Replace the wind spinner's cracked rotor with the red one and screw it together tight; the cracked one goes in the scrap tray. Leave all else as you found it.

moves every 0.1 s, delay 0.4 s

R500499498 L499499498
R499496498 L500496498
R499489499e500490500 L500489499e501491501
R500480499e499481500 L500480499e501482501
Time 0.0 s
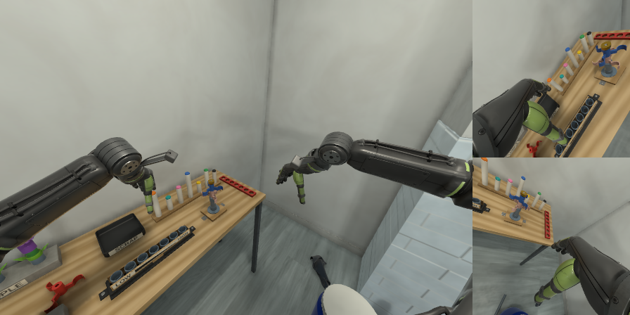C526 R547583364500600501461499592096t515488623i521606624m504606625r487607622l472604602e615541291 L430583353500600501540501408096t515512623i521394624m504394625r487393622l472396602e395559272

R500474499e499477500 L499474499e501477501
R499477498e500479500 L499478498e501480501
R499478498e500479501 L500479498e501480501
R500480498e500479501 L500480499e500480500
R500486499e500483501 L499485499e500484500
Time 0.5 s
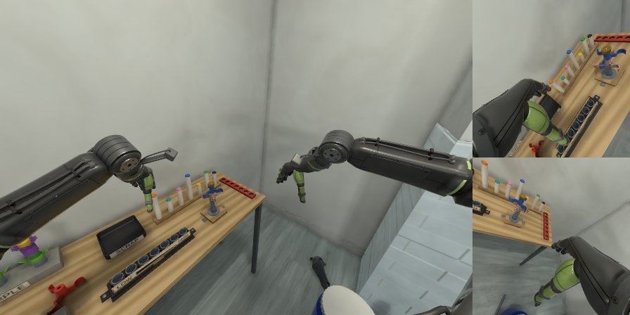C526 R547582364499600501460499592096t515488623i521606624m504606625r487607622l472604602e615541291 L430581353500600501540501408096t515512623i521394624m504394625r487393622l472396602e395559272

Re500492501 Le500493500
hold
L500500498
hold
hold
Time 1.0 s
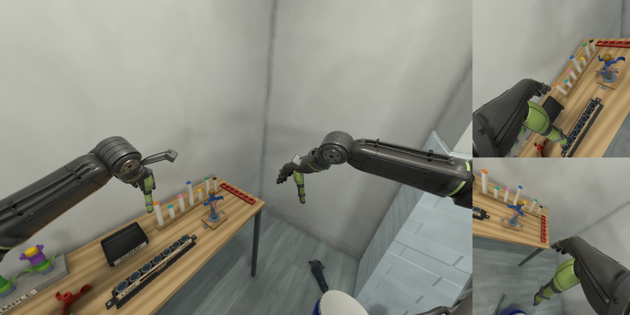C526 R547584364500600501461499592096t515488623i521606624m504606625r487607622l472604602e615542291 L430582353500600501540501408096t515512623i521394624m504394625r487393622l472396602e395559272

B501499501
B506496506
B515491515
B526485524
B535479532
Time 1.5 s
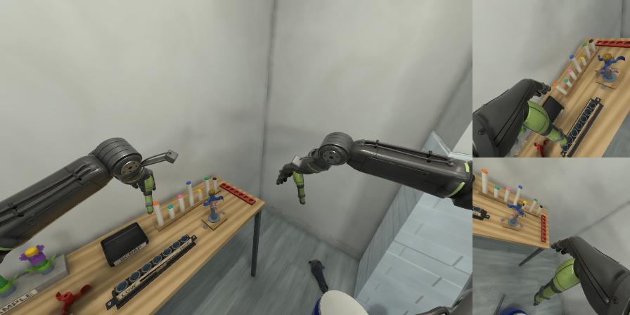C526 R547584364500600501460499592096t515488623i521606624m504606625r487607622l472604602e615542291 L430583353500600501540501408096t515512623i521394624m504394625r487393622l472396602e395559272

B542475539
B548472545
B553470550
B556469552
B555469552
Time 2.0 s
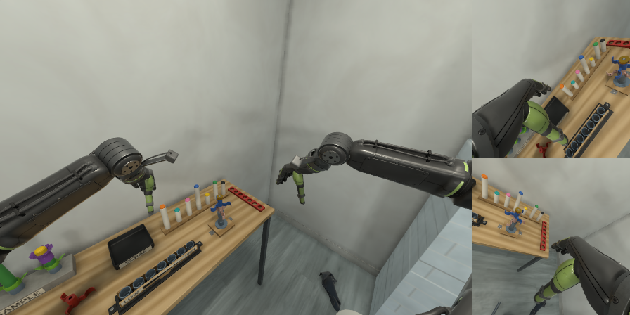C525 R547583364500600501460499592096t515488623i521606624m504606625r487607622l472604602e615541288 L430582354500600501540501408096t515512623i521394624m504394625r487393622l472396602e396559272

B553470550
R499497496 B550471548
B546474544
B539478537
B532481530
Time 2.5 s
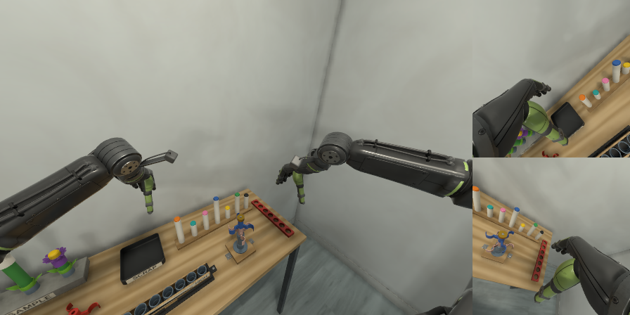C526 R547584364500600500460500592096t515488623i521606624m504606625r487607622l472604602e615541285 L430583353500600500540500408096t515512623i521394624m504394625r487393622l472396602e395559270

B522486521
B511493511
hold
hold
hold
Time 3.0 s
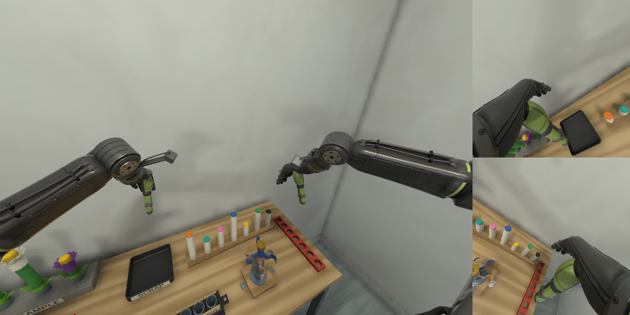C526 R547584363500600500460499592096t515488623i521606624m504606625r487607622l472604602e615541287 L430583352500600500540500408096t515512623i521394624m504394625r487393622l472396602e395559269

hold
hold
hold
hold
hold
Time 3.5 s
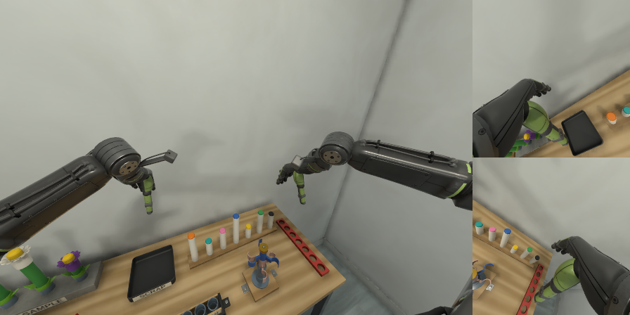C525 R547583364499600501460499592096t515488623i521606624m504606625r487607622l472604602e615542292 L430582353500600501540501408096t515512623i521394624m504394625r487393622l472396602e395559272

hold
hold
hold
Li501500500r500507501l500501500
Li502500500m501500500r500533498l502518507
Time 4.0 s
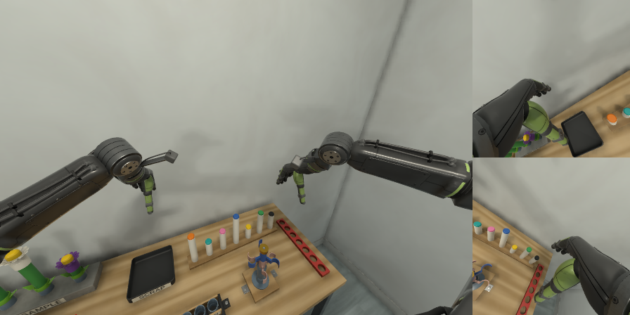C526 R547584363500600501461499592096t515488623i521606624m504606625r487607622l472604602e615542291 L430583353500600501540500408096t515512623i521394624m504394625r487393622l472396602e395559271

Lm502500500r502561474l505549500
Li502500500r502554453l507562474
Lr504529453l505542454
Lr502506473
Lr500501491l501500481
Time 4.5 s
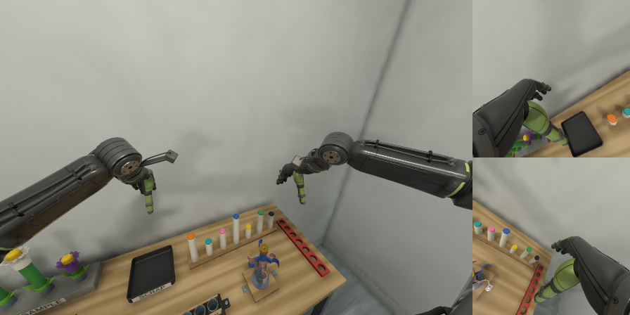C526 R547584364500600501461499592096t515488623i521606624m504606625r487607622l472604602e615541291 L430583353500600500540500408096t515512623i523395624m505394625r487417622l473407607e395559271

Lr500500494l501499493
hold
Ri501500500r500494501l500499500 Lr500500498
Ri502500500m501500500r500467498l502482507 Lr500500499
Rm502500500r502439474l505451500
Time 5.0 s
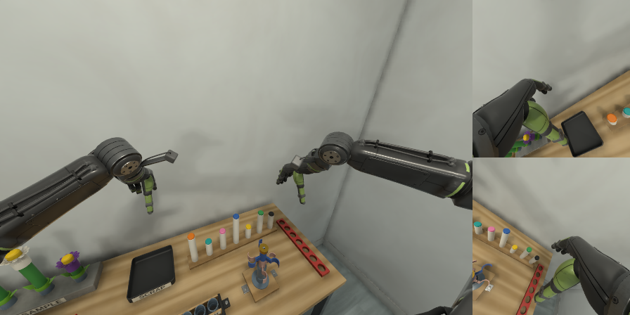C526 R547584364500600501460499592096t515488623i521606624m504606625r487607622l472604602e615542291 L430583353500600501540500408096t515512623i524395624m506394625r490460570l479461562e395559272

Ri502500500m502500500r502446453l507438474
Rr504471452l505458454
Rr502493474
Rr500499492l501500481
Rr500500495l501501493
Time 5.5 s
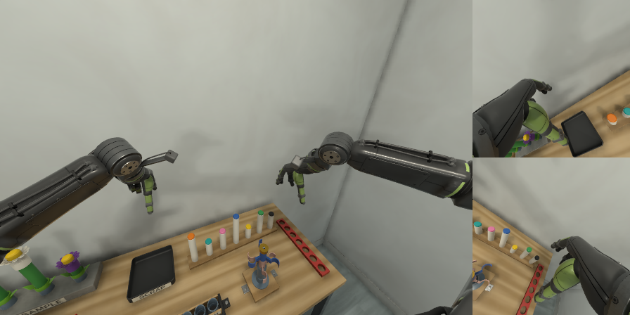C526 R547584364500600501461499592096t515488623i523605624m505606625r486555608l474567608e615542291 L430583353500600501540500408096t515512623i524395624m506394625r490460566l479460560e395559272

R498500497t500510501i500486501m500489500 Lt500490501i500514501m500511500
R495503493500499500500t500512501i500485501m500488500 Lt500488501i500515501m500512500
R490508487500498500500t500514501i500488500m500488500 Lt500486501i500512500m500512500
R486512481500497500500t500512500i500489500m500488500 L500499499t500488500i500511500m500512500
R481515476500495500500t500513500i500488500m500488500l500499500 Lt500488500i500512500m500512500
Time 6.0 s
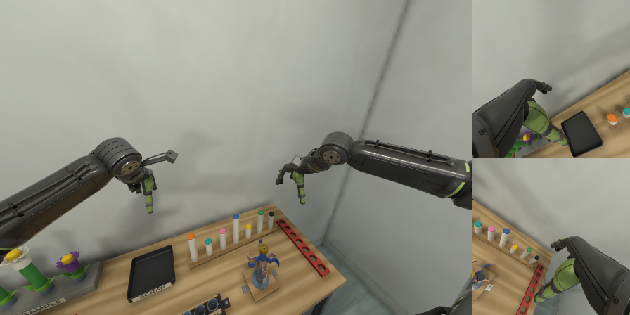C526 R547584364499600501461499592096t515488623i524605625m506606625r490540568l479539560e615542291 L430583353500600501540500408096t515512623i524395625m506394625r490460566l479460560e395559272

R478518472500494500500t500512500i500488500m500488500 Lt500488500i500512500m500512500
R476521468499493500500t500511500i500490500m500488500 Lt500489500i500511500m500512500
R475523467499492500500t500509500i500495500m500493500 Lt500490500i500505500m500510500
R475522468500492500500t500502500i500496500m500495500 Lt500498500i500504500m500505500
R477520470500493500500t500502500m500497500 Lt500498500m500503500
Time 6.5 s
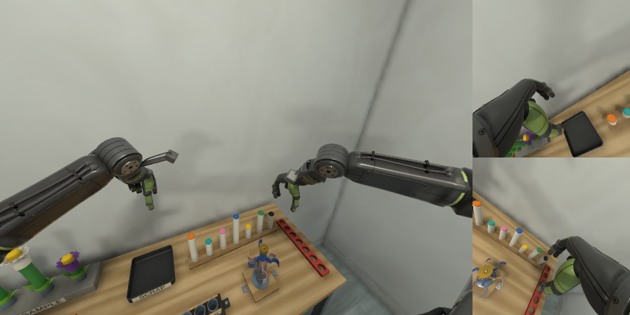C526 R540590355500600501455499589058t515510624i524581626m506585625r490540567l479539560e615543291 L430583353500600501540500408059t515491624i524419626m506416625r490460566l479460560e396559272

R480517473499495500500t500502500i500497500r500501499 Lt500499500i500502500
R483514478499496500500t501513498i499493499m500493498r500500498l500501498 Lt501488498i499506499m500506498r500499498l500500498
R487511483500497500500t500503500i500499500m500498500r500500499l500501500 Lt500496499i500502499m500502499r500499500l500501500
R491506488500498501500t500499500i500503500m500501500l500500501 Lt500501500i500498500m501499500r500500501
R495503493r500500501 Lt499504501
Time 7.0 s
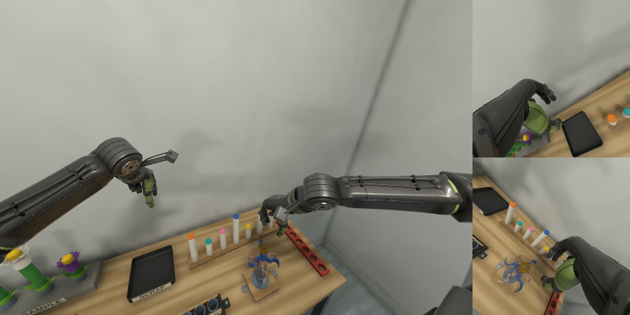C526 R527602340500600500444500583040t515519625i524573626m506574625r490540567l479539560e613540294 L430583353500600501540500408039t515482625i524428626m506427625r490460566l479460560e396559272

Rt500497500 Lm500498501
R499499498
hold
hold
hold
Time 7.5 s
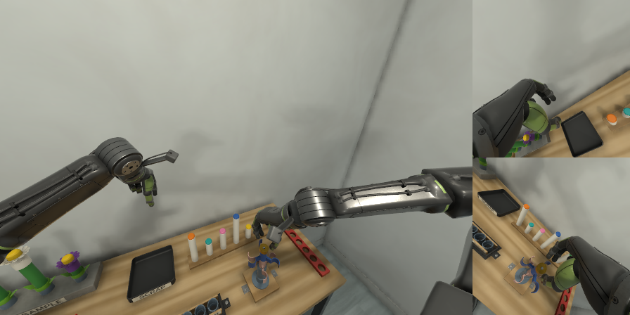C526 R522607334500600500441500581036t515522624i524573625m506573625r490540566l479539560e609536298 L430583353500600501540500408036t515478624i524428625m507428625r490460566l479461560e396559272

L499499498
R500498498 L498498497
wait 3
R499502500
R499507501
R499512501
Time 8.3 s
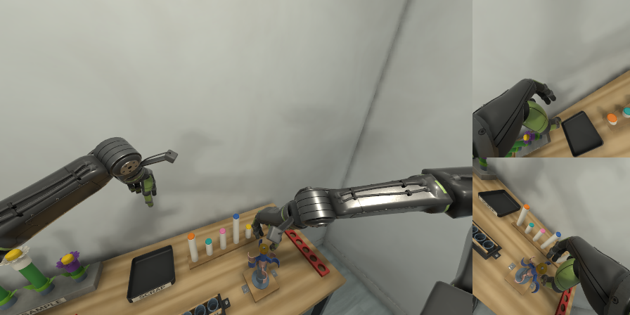C526 R522606333500600500441500581037t515521624i524573625m506573625r490540566l479539560e609536298 L430583353500600501540500408036t515479624i524428625m506427625r490460566l479461560e395559272

R499516500501499499500
R499515499t500506500i500497500m500498500r500500499l500500499
R499512498t500502500i500498500r500501500
R499508498t500508499i500496499m500497499r500501499
R500505499t500499500i500499500m500499500r500500501
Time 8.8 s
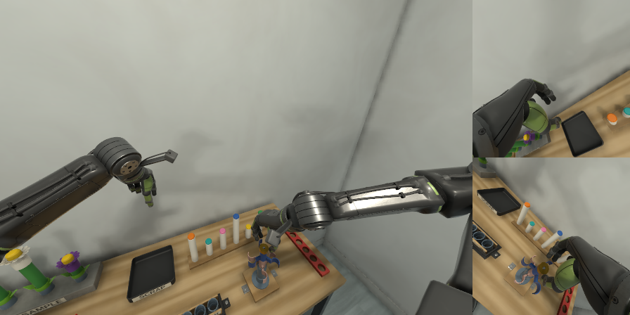C526 R522611334500600500441500581037t515521624i524573625m506573625r490540566l479539560e608536300 L430582353500600501540501408036t515479624i524428625m506427625r490460566l479461560e395559272

R500502499
Rt500496501i500501501
Rt500498500i500501500
Rt500505500i500495500m500496500
Ri500494500
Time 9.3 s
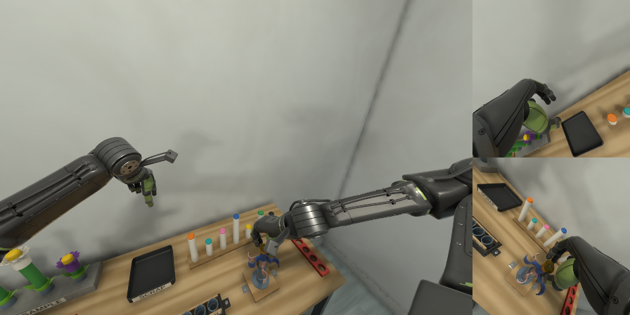C526 R522616334501600501440500580030t515525624i524570625m506570625r490540566l478539559e606538303 L430582353500600501540501408036t515479624i524428625m506427625r490460566l479461560e395559272

Rm500496500
Rt500499500i500494500m500496500
Ri500499500m500496501
Rt500504499i499497499m500499500r500500499
Rt501514497i499494498m500497498r500500497l501500499
Rt502521494i499490497m500494496l501500497
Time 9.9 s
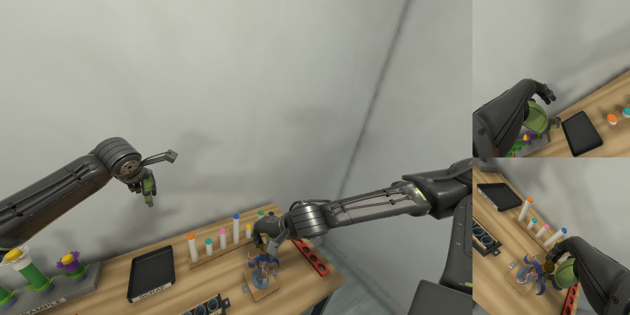C526 R522616334500600501440500580025t515526625i524566626m506567625r490540567l478539559e606538303 L430582353500600501540501408036t515479624i524428625m506427625r490460566l479461560e395559272

Rm500493497r500500497
Ri498489497m500492497r500500497l501500497
Rr500500497
Rr500500497l500501498
Rr500500497l500500498
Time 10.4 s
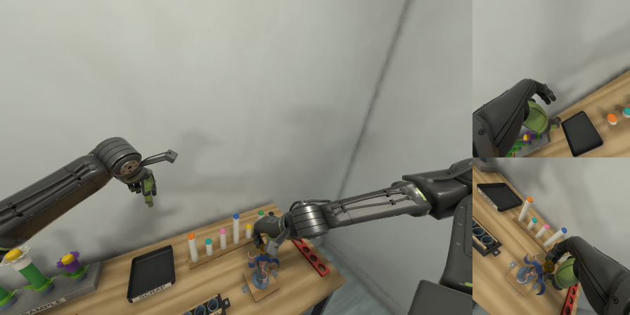C526 R522616334500600501440500580022t515528624i524565626m506565625r490540564l479539557e606538303 L430582353500600501540501408036t515479624i524428625m506427625r490460566l479461560e395559272

Rt502521493i498488496m500491496l500500498
Rt503527490i498485495m499488495r500501498l500501498
R500499499500499500500t503528490
R500499499500492500500i497484495m500487495r499501498l500501499
R500499499500485500500r499501498l500501499
R500499499500482500500t502528489m500488495
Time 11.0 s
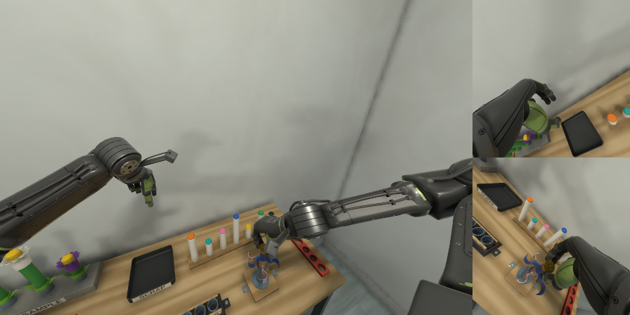C526 R522616334500600501440500580022t515528624i524565626m506565625r491540559l479539553e606538303 L430582353500600501540500408036t515479624i524428625m506427625r490460566l479461560e395559272

R500499498499481500500t501530488i497483494r500502499l500501499
R499499498500481500500t499533487i497481493m499487495e496487499
R499499498500481500500t498532487
R500498498500481500500t496532487i498480493
R500498498500481500500t494531487m501489495
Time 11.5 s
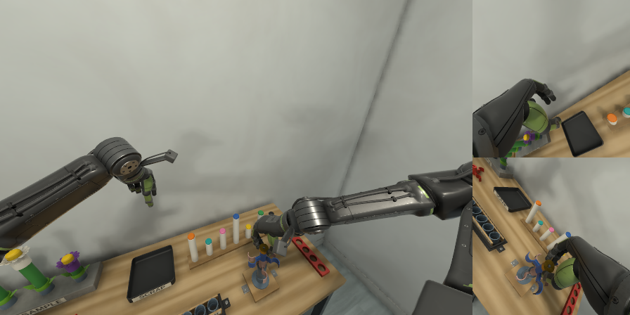C526 R522617335501600500427500568021t519528624i524565626m506564624r490541557l478541551e607537301 L430583353500600501540500408036t515479624i524428625m506427625r490460566l479461560e395559272

R499499498501481500500t491531487i499478492
R499499498501481500500
R499499498500480500500t489531486i498479492
R499499498500480500500
R499499500500480500500t497531487i495482494m500486494
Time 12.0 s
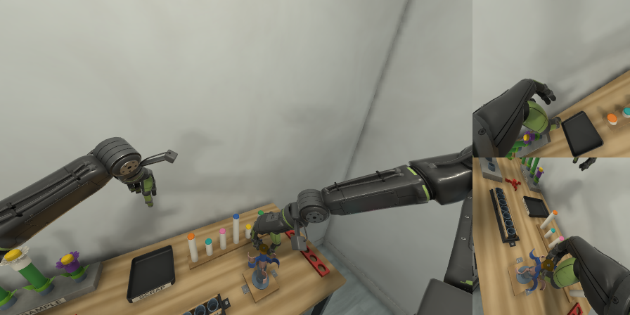C526 R522617334501600500408501540019t524530624i523566626m504562624r490543556l478542551e603528301 L430583353500600500540500408036t515479624i524428625m506427625r490460566l479461560e395559271

R499499501500482500500t503531487i496484494m500484493
R499498502500488500500
Rt506531487
hold
hold
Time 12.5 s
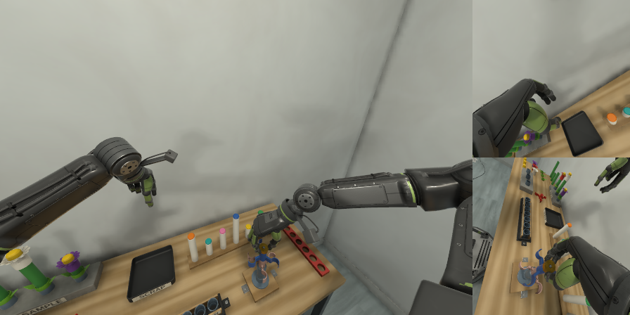C525 R522617334501600500400501506020t510530624i525563625m506566625r490543556l478542551e606539303 L430582353500600501540501408036t515479624i524428625m506427625r490460566l479461560e395559272

R500499501501489500500t506528489i496486495m499486494
R500499501501476500500t506526491i496487496m499487495
R500499501500461499500t505524492
R500499501500450499500t503523492m499489495
R499499500500445500500t502522493
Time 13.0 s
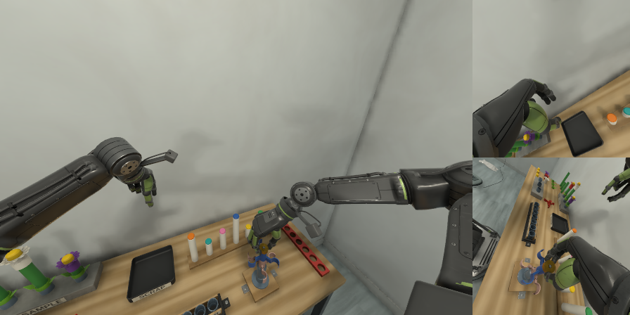C526 R522617334500600499400500495020t511529624i526563625m507565625r490543556l478542551e606540304 L430583353500600501540501408036t515479624i524428625m506427625r490460566l479461560e395559272

R500499500499443500500t501521493i497486495m500489496e450489531
R500499501499443500500m500490496
R500499501500444500500t500520493e451492522
R501499501500444500500
R501499501500444499500
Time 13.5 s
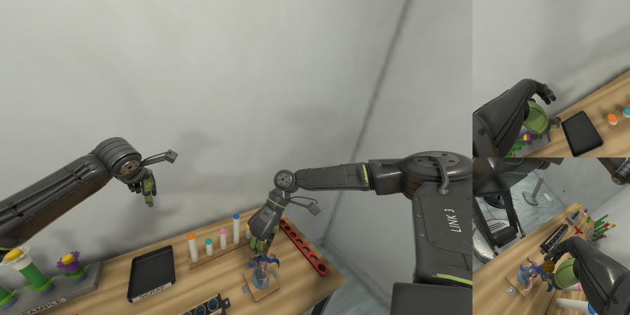C526 R522616334501600500429501430021t515529624i524565626m506565625r490543556l478542551e593540316 L430583353500600501540500408036t515479624i524428625m506427625r490460566l479461560e396559272

R500499501500443499500
R500499501501443499500t502519494
R500499501501444500500
R500499501500445500500t502514496i499490497m500492497
R500499501500455499500t501505499i500497499m500497499
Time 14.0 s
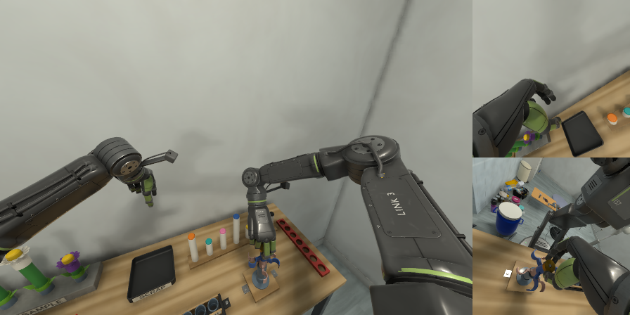C526 R522616334499600500524500403021t514530624i524565626m506566625r490543556l478542551e570536326 L430583353500600501540501408036t515479624i524428625m506427625r490460566l479461560e396559271

R500499501501469499500t500499500i500502500m500501500e496501501
R500499501501493500500t500497500i499504500m500503500
R501499501501516500500t500496500i499505500m500505500
R501499500502535499500t501493500i500507500m501507500r500500503l500498504
R501499498501547499500t501495500i500505500m501506500r500499504l500499503
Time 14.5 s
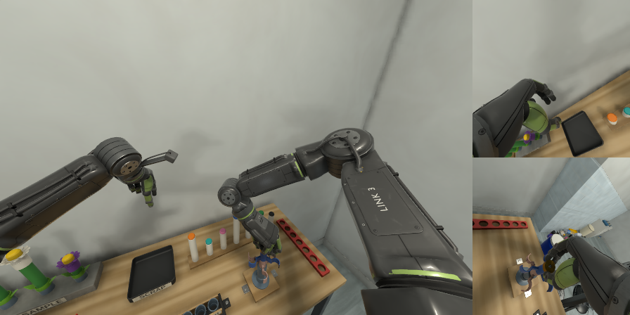C526 R522616335500600499594500465022t514529624i524565626m505566625r490543556l478542551e559533328 L430583353500600501540501408036t515479624i524428625m506427625r490460566l479461560e396559272

R500499498501551500500i500502500m501502500r500498507l501498506
R500499498501552500500m500499500l500500503
R501499498501552500500r500501503l500500503
R501499498501553500500m500499500r500500502l500500502
R500499498501552500500r500500502e534501488
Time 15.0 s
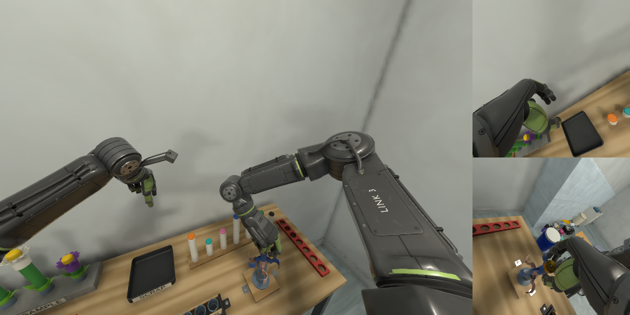C526 R522616335501600500577500436037t514522624i524573626m506574625r490542559l478540554e562536328 L430583353500600500540500408036t515479624i524428625m506427625r490460566l479461560e396559271

R500499497500552500500
R500498497500552500500t501500500r500499501l501500501
R500498498501552500500r500499501
R500498498501552500500l500499501
R500499498501551500500l500499501
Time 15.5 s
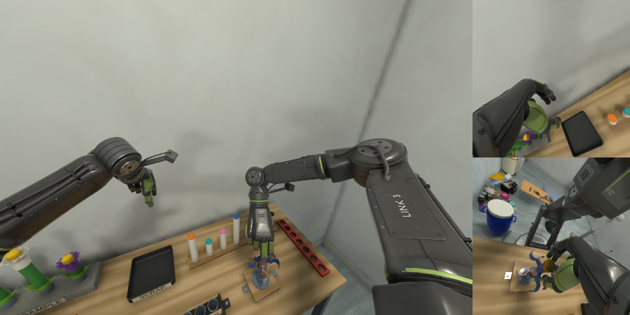C526 R522616334501600501490501401037t514521624i524573626m506573625r490541565l478540558e577538324 L430583353500600501540501408036t515479624i524428625m506427625r490460566l479461560e396559271

R500499499501550500500
R499498499501549500500
R499497499501543500500e513485480
R499498499500535500500
R499499499500531500500
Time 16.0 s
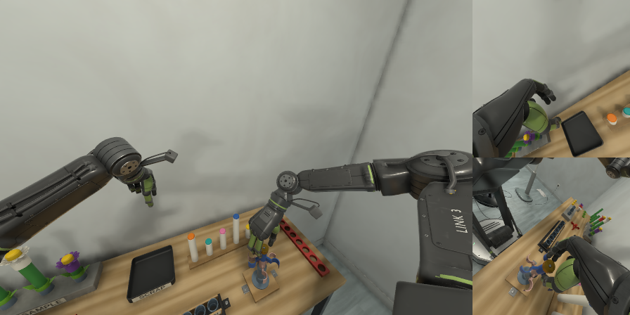C526 R522617334501600500412501452037t515521624i524573626m506573625r490540566l478539560e599539311 L430582353500600501540500408036t515479624i524428625m506427625r490460566l479461560e395559271

R500499498500524500500
R500498498500513500500e486477499
Re505507499
R500499499e515522499
R500499498500501500500t500504500i500494499m500496500e515524499
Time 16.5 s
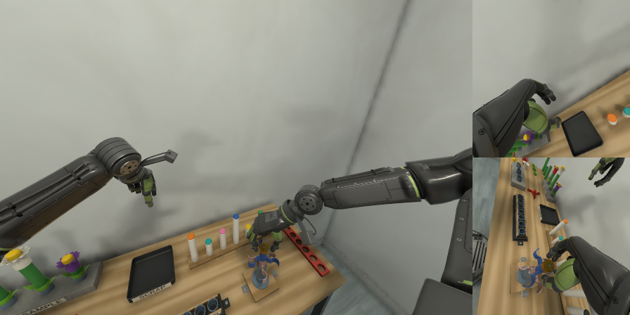C526 R522617334501600500403500524037t515521624i524573626m506573625r490540566l479539560e602529302 L430583353500600501540500408036t515479624i524428625m506427625r490460566l479461560e395559272

R500499498500508500500m500495500e511517498
R499499497500517499500t500504500i500495500m500495500e509516498
R498499497500522499500t500503500i500501500m500495500e511523499
R498499498500523500500t500503500m500495500e511528500
R500499499501524500500t500503500i500502500m500501500
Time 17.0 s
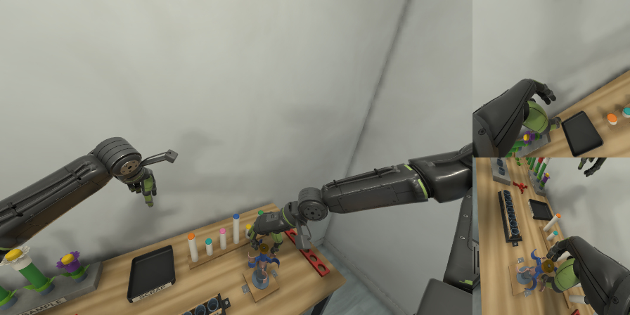C526 R522616334500600500407500536035t515522624i524572625m506572625r490540566l479539560e604529301 L430582353500600501540501408036t515479624i524428625m506427625r490460566l479461560e395559272

R501499499501525500500t500501500
R499499499501521500500t500505499i500497500m500495499r500500499l500500499
R498499499500511500500t501513496i499492498m500490497r500500497l501500497
Rt502517495i499491498m500489496
Rr500500497l501501497
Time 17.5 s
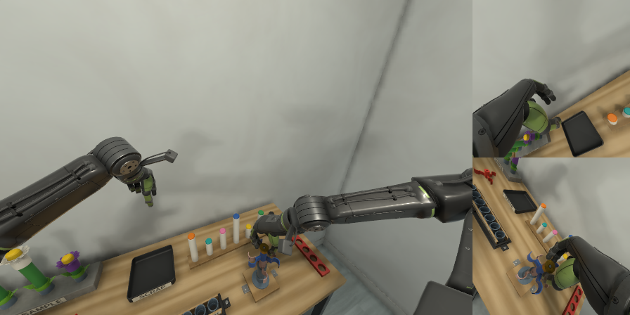C526 R522616334501600500426501568027t515527624i524570625m506567626r490540566l479539560e609540300 L430582353500600501540500408036t515479624i524428625m506427625r490460566l479461560e396559272

R499498498t503518495r500500497l501501497
R499498498500495500500t503517495m499492497r500500497
R499498498500485500500t502513497i499496499m499494498r500500497l500500498e506504494
R499498498500477500500r500500497l500500498
R500498498500474500500l500500498e502489494
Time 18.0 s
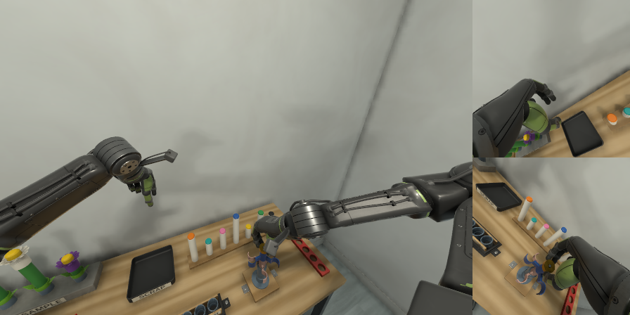C526 R522616334500600500441500581023t514528624i524566625m507565625r490540563l479539557e607540303 L430582353500600501540500408036t515479624i524428625m506427625r490460566l479461560e395559271

R500498499500474501500r500501498l500501498
R500498499500475500500m500493498
R499498499500475500500l500501499
R499498500500475500500t499512497r499501499l500501499
R499498499500474500500
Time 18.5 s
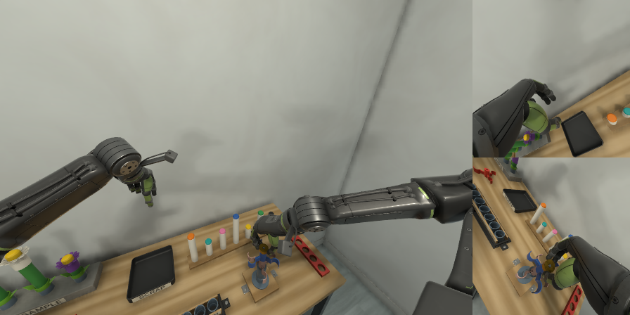C526 R522617334501600500420501560022t516529624i523567625m506566625r491540559l479540553e608539300 L430583353500600501540501408036t515479624i524428625m506427625r490460566l479461560e395559271

R499499499500473501500t499515495i500494498m501493497r499501499
R499499499500470500500t499517494i499493498r500502499
R499498499500463500500t499519493i499492498m500491496
R499498498499456500500t498518494
R499499498499451501500
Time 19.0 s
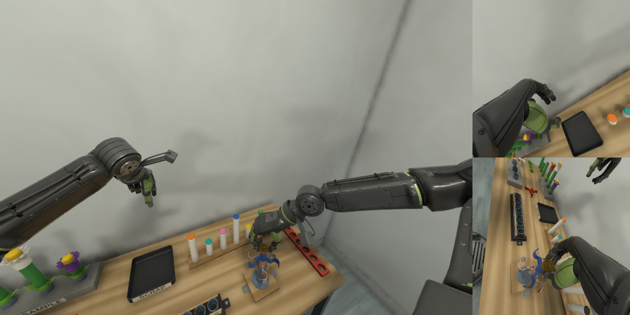C526 R522616334501600500402501518022t517529624i523567625m505565625r490541557l478541551e607537302 L430583353500600501540501408036t515479624i524428625m506427625r490460566l479461560e395559272

R499499498499448501500
R499498498499447500500t498514496i499493499m500492497e453488530
R499498498500447500500t499516495i499493498m500491497
R499498498500447500500t498514496m500492497
R500499498500448500500t498512496i499495498m500493497e457496518
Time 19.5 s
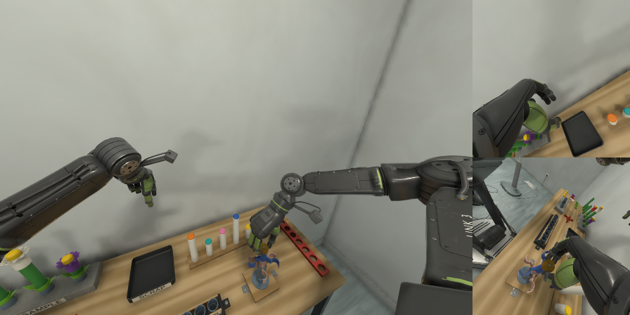C526 R522616334501600500414501449022t516529624i524567625m506565625r490543556l478542551e598541312 L430583353500600501540501408036t515479624i524428625m506427625r490460566l479461560e395559271

R500499498500448500500t499515496i499494499m500492497
R500498499500447500500t499517494i499493498m500491496
R500498499499448500500t499512497i500496499m500493498
R500498499499448500500t499511497
R501498499500448500500
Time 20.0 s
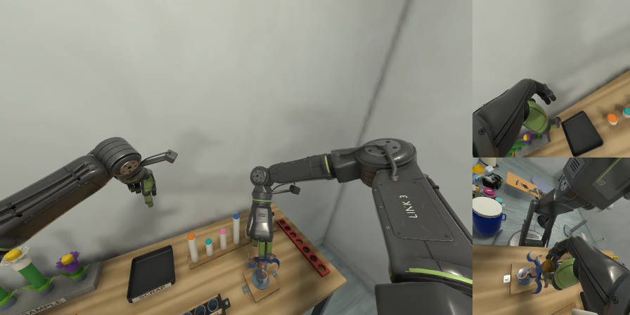C526 R522616334500600500494500400022t515529624i524567625m506565625r490543556l478542551e576537324 L430583353500600500540500408036t515479624i524428625m506427625r490460566l479461560e396559271

R501499499500449500500t499508498m500494498
R501499499500459500500t500503499i500499500m500498499
R501498499500472500500t501499500i500502500m500501500e496499500
R501499499500495500500t501498500i500504500m500504500
R500499499500517500500t500496500i500506500m500505500
